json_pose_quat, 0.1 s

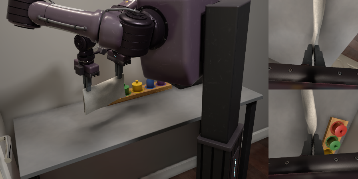R 411 -107 202, 14 -2 -99, 97 -18 15, 4. L 442 70 204, 15 -3 -99, -97 17 -15, 4. Base. Camera -333 797 646, 54 -74 -41, -82 -56 -7
{"right": {"position": [0.411, -0.107, 0.202], "rotation": [0.055, 0.767, 0.638, 0.048], "gripper": 0.004}, "left": {"position": [0.442, 0.070, 0.204], "rotation": [0.049, -0.643, 0.762, -0.059], "gripper": 0.004}, "base": [0.000, 0.000, 0.000]}

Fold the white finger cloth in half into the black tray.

{"right": {"position": [0.406, -0.137, 0.205], "rotation": [0.066, 0.749, 0.657, 0.054]}, "left": {"position": [0.429, 0.042, 0.207], "rotation": [0.058, -0.658, 0.748, -0.064]}}
